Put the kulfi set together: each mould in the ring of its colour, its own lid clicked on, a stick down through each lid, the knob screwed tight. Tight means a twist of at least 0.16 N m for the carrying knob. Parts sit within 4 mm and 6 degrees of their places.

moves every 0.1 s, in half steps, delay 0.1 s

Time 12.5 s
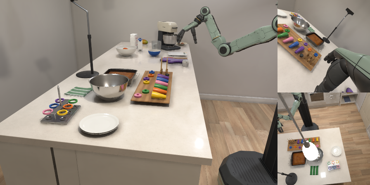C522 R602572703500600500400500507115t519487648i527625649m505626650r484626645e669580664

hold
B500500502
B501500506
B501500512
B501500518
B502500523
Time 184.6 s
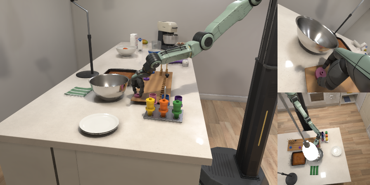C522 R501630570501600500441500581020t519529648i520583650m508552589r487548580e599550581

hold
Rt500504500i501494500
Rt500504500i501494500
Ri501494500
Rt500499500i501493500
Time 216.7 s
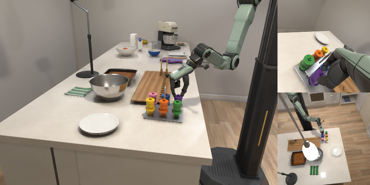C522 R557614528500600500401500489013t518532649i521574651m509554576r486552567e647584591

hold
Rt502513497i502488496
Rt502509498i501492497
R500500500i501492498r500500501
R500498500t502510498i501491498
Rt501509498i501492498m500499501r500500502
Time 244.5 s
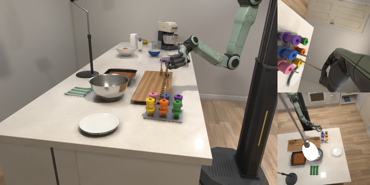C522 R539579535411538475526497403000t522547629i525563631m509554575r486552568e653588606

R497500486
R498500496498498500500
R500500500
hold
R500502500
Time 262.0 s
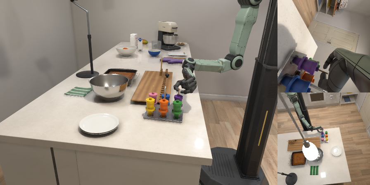C522 R557610527425533443559497420006t522538629i524574631m508553587r486549577e662589610

hold
hold
R500494500r500500501
R500486502
R499474508500502500500
R497466518500506500500
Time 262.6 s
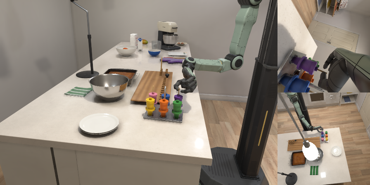C522 R558608528425533443559497419005t522539629i524574631m508552590r486548580e663589611

R498466544500510498500
R498474570500516498500
R496484597500524498500
R493490615502528498500
R492494623502530498500
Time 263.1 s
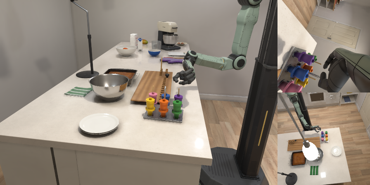C522 R556601550417535458544496410005t522539629i524574631m508552590r486548580e672590614

R490496623500530498500t500499500
R490498623502532498500
R490498625502532498500
R490496625502532498500
R490496625502532498500
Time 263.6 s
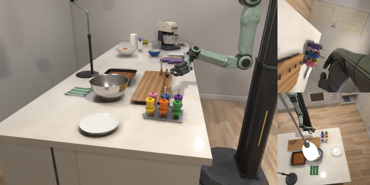C522 R554600582409537479521496402006t522538629i524574631m508552590r486548580e682589612

R490496623502532498500
R488496625502532498500
R488496625504532498500
R488498625504532498500
R488498625502532498500
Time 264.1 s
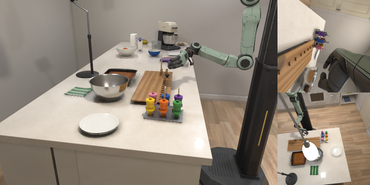C522 R551599617408539506493497400006t522538629i524574631m508552590r486548580e680590610

R488496625502532498500
R488494625502532498500
R486496626502532496500
R486496626502532496500
R486496626504532498500
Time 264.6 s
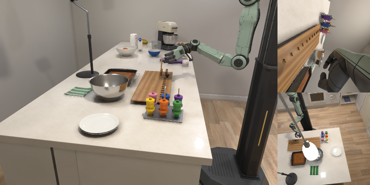C522 R548598653414541531465498406006t522538629i524574631m508552590r486548580e671590615

R489498615504530498500
R490496597502526498500
R493496567502518498500
R495498541502512498500
R497500518
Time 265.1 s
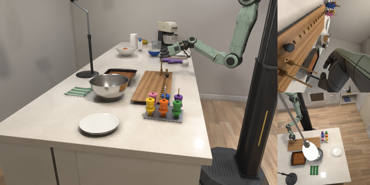C522 R546597679424542549446500416006t522538629i524574631m508552590r486548580e665589621

hold
hold
R500500500
R500502500
R500506500
R500512500
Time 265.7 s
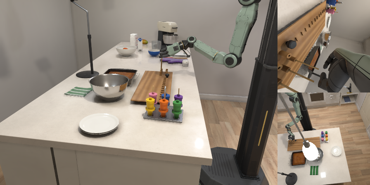C522 R546597680425542550444500417006t522538629i524574631m508552590r486548580e665589621

R502522500
R502530500498500502500
R502530500
R500524500
R500516498
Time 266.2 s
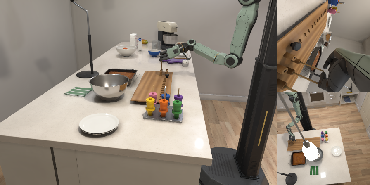C522 R546604680424542550444499417006t522538629i524574631m508552590r486548580e666589620

R500508498
R500504500
hold
hold
Rt500502500i500498500
Rt500505500i500495500
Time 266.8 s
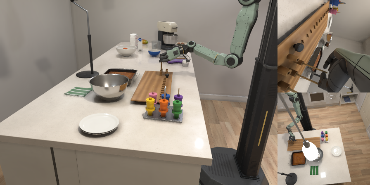C522 R546606680424542550444499417006t522538629i524574631m508552590r486548580e666589620

hold
Rt500504500i501495500
Rt500503500i501495500
Rt500503500i501495500
Rt500504500i500495500
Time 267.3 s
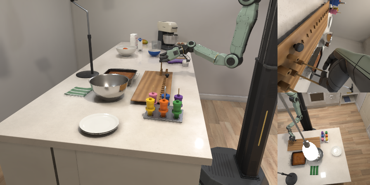C522 R546605680424542550444499417000t522544629i525566631m508552590r486548580e666589620

Rt500504500
Rt500505500
Rt501505496i501493495m500500499r500500499
Rt502511492i503487491m500500496r500500496
Rt503516488i504482487
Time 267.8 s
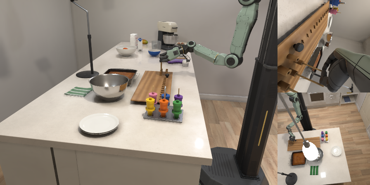C522 R546605680424542550444499417000t522546629i525564631m508552588r486548578e666589620

Ri504483488m500500496r500500496
Rt503518489m500500496r500500497
R500496500m500500496r500500497
R500490500m500500496r500501497
R500476500m500500496r500501497
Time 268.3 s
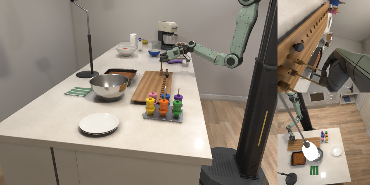C522 R546605680424542550444499417000t522546629i525564631m509552582r486548573e666589620

R500460500
R500442500m500500496r500501497
R500430498
R497430484500502500500
R491438467m500502499r500501498
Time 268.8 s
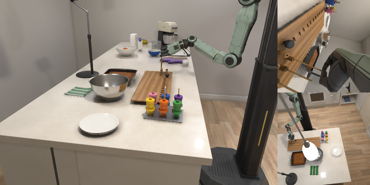C522 R546591680425542550444499417000t522546629i525564631m509553577r486550569e664589622

R483456439500504500500
R477474414500506500500
R476488398502506502500
R475494394500506502500
R475496394500506502500
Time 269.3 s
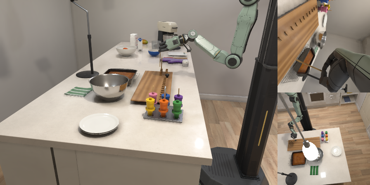C522 R541582659428542555440500420000t522546629i525564631m509554576r486551567e668590616

R475498396500504504500
R473500396500504504500
R474500398500504502500
R474498398500504500500
R473500394500504502500
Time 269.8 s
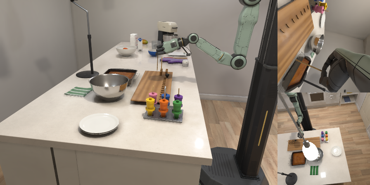C522 R534581631430540559435499424000t522546629i525564631m509554576r486551567e669590614

R473500394498504502500
R473498390498506502500
R473498386500506500500
R470498382500506500500
R470498380500506502500
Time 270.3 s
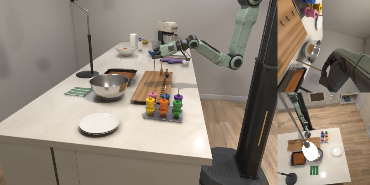C522 R526581600434540564430499429000t522546629i525564631m509554576r486551567e657589609

R470498378500506502500
R470496378498506502500
R468496378498506500500
R468498378500506500500
R470498376500506502500
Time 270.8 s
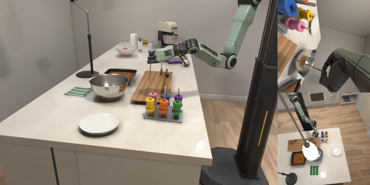C522 R517580563439538569424498435000t522546629i525564631m509554576r486551567e641582591

R472498378500506502500
R480496377498506500500
R492498378498504500500
R507498387500504500500
R520498400500504500500
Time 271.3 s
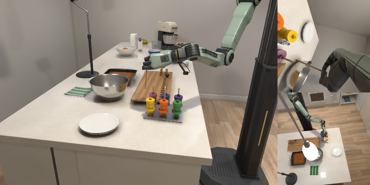C522 R513580530443537573420497440000t522546629i525564631m509554576r486551567e629568569

R524496424498502500500
R518498452498502500500
R508500477
R501500492
hold
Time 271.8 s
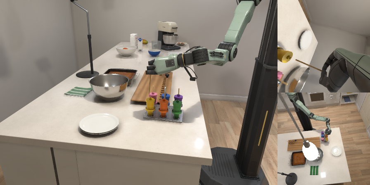C522 R517579518445537574419496442000t522546629i525564631m509554576r486551567e628562560

R500500502
hold
R500502502
R500506500500498496500
R500512500502498494500
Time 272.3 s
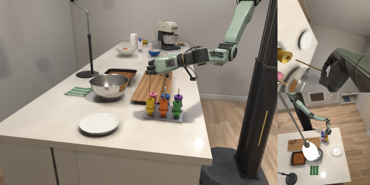C522 R517580518445538574419497441000t522546629i525564631m509554576r486551567e628562561

R500516500501500492500
R500516500501500492500
R500512500
R502510500500500498500
R502512500
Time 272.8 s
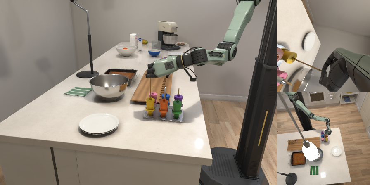C522 R517584518446540574419502441000t522546629i525564631m509554576r486551567e627562560

R500512500t502517490i504482488r500501500
R500510500
R500506500
hold
hold
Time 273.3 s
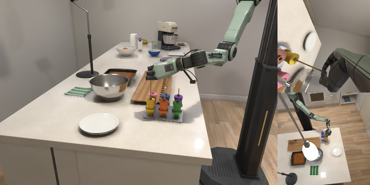C522 R517586518447540574419502441000t522546629i525564632m509554576r486552567e627562560

hold
hold
R500512500
R500528500
R500548500
R500564500
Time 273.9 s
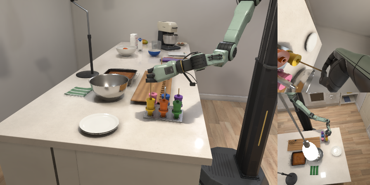C522 R517594518447540574419502441000t522546629i525564632m509554576r486552567e627562560

R500572500
R500568500
R500554500
R500540500
R500524500
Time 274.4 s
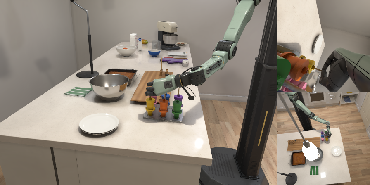C522 R517609518447540575419502441000t522546629i525564632m509554576r486552567e625559558

R500514500t502513493i503486491
Rt500505498i501495497
Rt500499500i500501500
hold
Rt501498500i500501500
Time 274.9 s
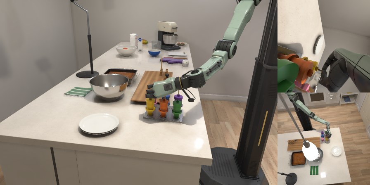C522 R517610518447540574419502441000t522546629i525564632m509554576r486552567e625559558

Rt500497500i499503500m500499502r500499502
Rt500495500i499506500m500499506r500498506
Rt500493500i499509499m500498509r500497508
Rm499499509r500498508
Rt500498499m499500507r500499506
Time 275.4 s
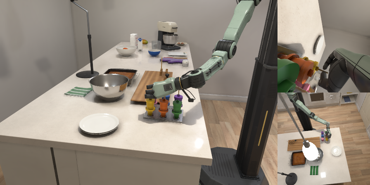C522 R517610518447540574419502441006t522538629i524574631m508552586r486549576e625559558

Ri500501500m500500503
Rt500501500m500500502r500500502
Rm500500502
Rr500500501
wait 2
R500494500
R500486502
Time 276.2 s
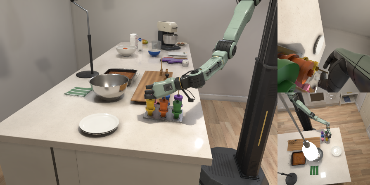C522 R517610518447540574419502441005t522539629i524574631m508552590r486549580e625559558

R499472508
R495458516
R489450535
R480446556500498500500
R480452578
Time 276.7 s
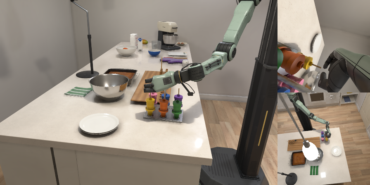C522 R516600523446541574420502440005t522539629i524574631m508552590r486549580e627566565

R484462594500498500500
R494474605
R507484612500498502500
R520494617500498502500
R526502622502498500500
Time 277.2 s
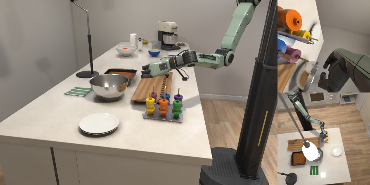C522 R515592554444542572422501438005t522539629i524574631m508552590r486549580e636579585

R528504626502498500500
R530506626500498502500
R530506626500498502500t500499500
R530504626500498500500
R530504624500498500500
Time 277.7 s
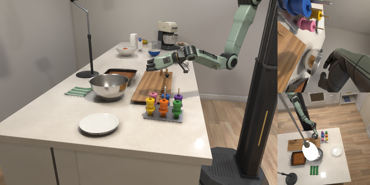C522 R522593585441542569424501435006t522539629i524574631m508552590r486549580e653588605

R530506624502498500500
R530506626502498500500
R530504626500498502500
R530504620500498502500
R527504614500498500500
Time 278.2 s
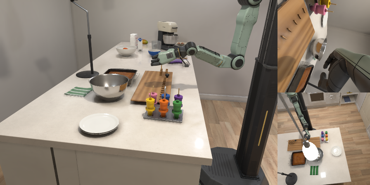C522 R531594619439542567426500433006t522538629i524574631m508552590r486549580e670590613

R527504610500498500500
R525504608502498500500
R527506608502498500500
R527504608500498500500
R525504608
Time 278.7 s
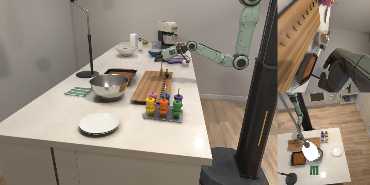C522 R538596650437542565429500430006t522538629i524574631m508552590r486549580e674590613

R525504610500498500500
R527504612
R527504608500498500500
R524504602
R519504585500500498500
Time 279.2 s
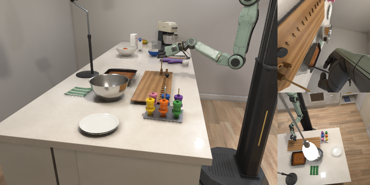C522 R546597682434542562431499428006t522538629i524574631m508552590r486549580e668590618

R513502555
R506500530
hold
hold
R500500498
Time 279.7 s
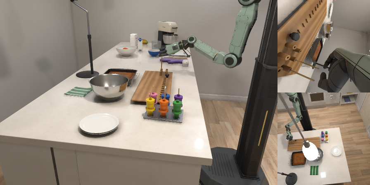C522 R548597691435543562431500428006t522538629i524574631m508552590r486549580e665589621

hold
R500502500
R500508498
R500518498
R502526498
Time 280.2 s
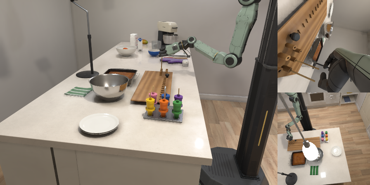C522 R548598690435543563431500428006t522538629i524574631m508552590r486549580e666589620

R502530498
R500528500502500500500
R500520500
R500512498
R500506500
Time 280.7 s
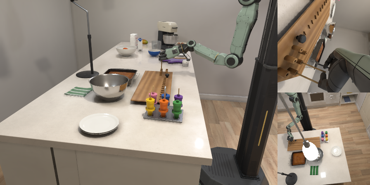C522 R548605690435542563431501428006t522538629i524574631m508552590r486549580e667590619

R500502500
hold
Rt500502500i500498500
Rt500505500i500495500
hold
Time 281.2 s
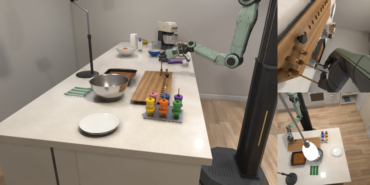C522 R548605690435542563431501428003t522540629i524572631m508552590r486549580e667590619

Rt500504500i501495500
Rt500503500i501495500
Rt500503500i501495500
Rt500503500i500495500
Rt500504500
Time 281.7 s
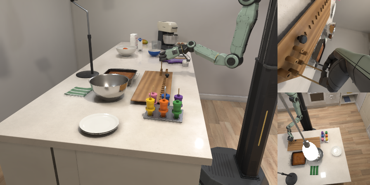C522 R548605690435542563431501428000t522545629i525565631m508552590r486549580e667590619

Rt500504500
Rt501502498i501497498
Rt502508495i502490494m500500497r500500497
Rt502514491i503485490m500499496r500500496
Rt503517489i504483488
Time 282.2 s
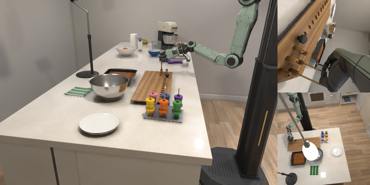C522 R548605690435542563431501428000t522546629i525564631m508552587r486549577e667590619

Rt503518489m500500496r500500497
R500498500m500500496r500500497
R500492500m500500496r500500497
R500476500m500500496r500501497
R500460500m500500496r500501497
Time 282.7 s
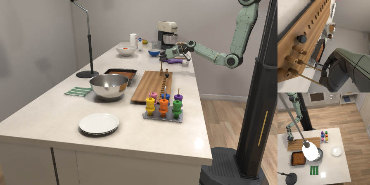C522 R548602690435542563431501428000t522546629i525564631m508552580r486549572e667590619

R500442500
R500428498m500501497r500501497
R499428484
R497438464
R494456432500502502500i504483489m500501498r500501498
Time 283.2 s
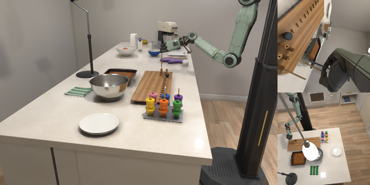C522 R548586686435542563431501428000t522546629i525564631m508553577r486551568e664589621

R492476406
R493490392500502502500
R493494388500502502500
R491498390500502502500
R491500394500502502500
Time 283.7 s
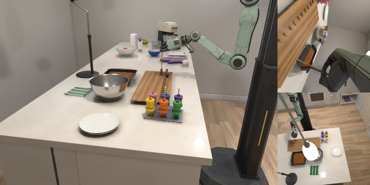C522 R546582658437541565428500430000t522546629i525564631m508554575r486551567e674590613

R494500396
R494498398500502500500
R492498400
R492498402500500502500
R492500402500502502500
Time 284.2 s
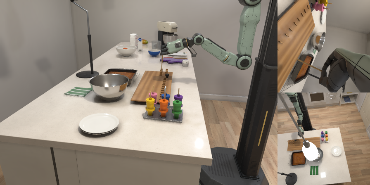C522 R544581630438540567426500432000t522546629i525564631m508554575r486551567e678590614

R492500400
R492498398500502500500
R490500397
R487500389500502502500
R482500381
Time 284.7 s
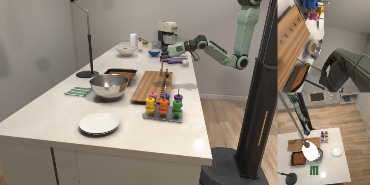C522 R541581601440539569424499435000t522546629i525564631m508554575r486551567e670590613

R480498375498502500500
R478498373498502500500
R476498372500502500500
R476498372500502500500
R478498373500502500500
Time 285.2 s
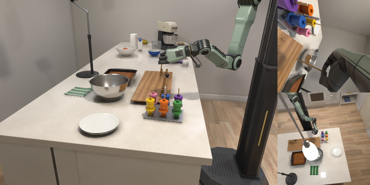C522 R535581566442538571422499437000t522546629i525564631m508554575r486551567e652586597

R478498373500502500500
R476498374498502500500
R476498376498502500500
R482498377500502500500
R488498383500502500500
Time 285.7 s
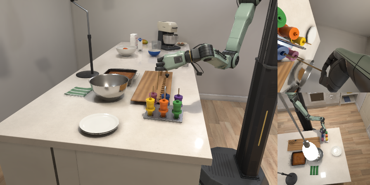C522 R529580528444537574420499440000t522546629i525564631m508554575r486551567e638575573

R504498399
R522498426498500500500
R532500455
R533500483
R522500496
